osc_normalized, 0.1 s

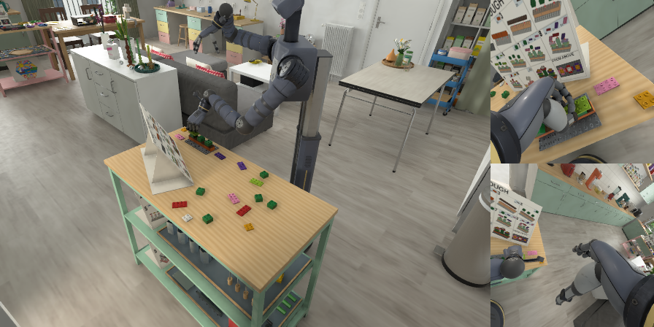R 461 -168 464, 0 0 -100, 100 0 0, 96, tips 15 -12 123, 21 106 124, 4 106 125, -13 107 122, -28 104 102. L 551 -13 65, 7 -12 -99, -73 -68 3, 0, tips 17 -42 105, 19 -53 107, 7 -44 69, -10 -40 61, -21 -40 55. Base. Camera 403 1501 893, -8 -82 -57, -100 8 3

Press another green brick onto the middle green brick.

[0.006, 0.021, -0.048, 0.000, 0.000, 0.035, -1.00, 0.000, 0.000, 0.000, 0.000, 0.000, 0.000, 0.000, 0.000, 0.000, 0.000, 0.000, 0.000, 0.000, 0.000, 0.000, 0.001, 0.006, 0.026, 0.007, 0.011, -0.008, 1.00, -0.006, 0.062, 0.019, -0.010, -0.062, 0.018, -0.003, 0.000, 0.008, 0.001, -0.003, 0.008, -0.001, 0.000, 0.007, 0.000, 0.000, 0.000]
